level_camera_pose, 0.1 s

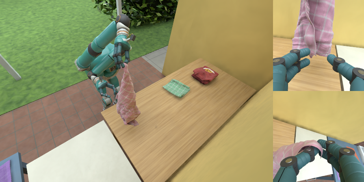R -60 393 494, 2 50 -86, -64 -65 -39, 0, tips 0 -6 146, 12 5 148, -12 7 148. L -166 729 583, 71 14 -69, -70 0 -72, 33, tips 0 26 145, 12 -24 147, -12 -25 146. Base. Camera 1763, 2 76 65, 100 -2 0
R485598374502550414436435461000t500500500i500500500m500500500 L459682396571514431430500428033t500500500i500500500m500500500 B500500500

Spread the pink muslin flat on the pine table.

Rt500522487i500482491m500481491 L461682394571514431430499428033
